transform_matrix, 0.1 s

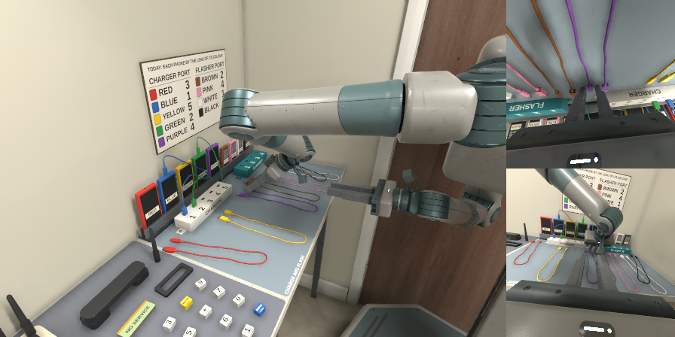R 371 133 113, 96 28 -10, 28 -96 1, 26. L 672 200 18, 64 30 -71, -41 91 1, 23. Base. Camera 7 814 569, 64 -61 -46, -69 -72 -1
right matrix: 0.090 0.277 0.957 0.371 0.034 -0.961 0.275 0.133 0.995 0.008 -0.096 0.113; gripper: 0.026
left matrix: -0.646 -0.415 0.641 0.672 -0.289 0.910 0.298 0.200 -0.707 0.007 -0.707 0.018; gripper: 0.023
base: 0.000 0.000 0.000

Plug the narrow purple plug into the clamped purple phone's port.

right matrix: 0.091 0.277 0.957 0.372 0.034 -0.961 0.275 0.133 0.995 0.008 -0.097 0.113
left matrix: -0.646 -0.415 0.641 0.672 -0.290 0.910 0.297 0.200 -0.707 0.006 -0.708 0.018; gripper: 0.000
